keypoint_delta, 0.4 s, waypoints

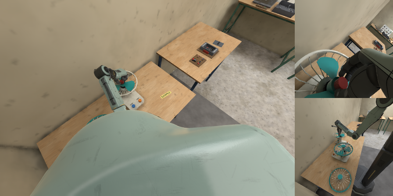R -211 745 547, 0 100 0, 58 0 81, 31, tips 20 31 149, 31 81 150, 8 81 150, -13 52 68. Base. Camera 975, 0 89 46, 100 0 0

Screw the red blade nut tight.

R502500499526499487468499515t499498500i500502500m500502500r500498507 B500500500
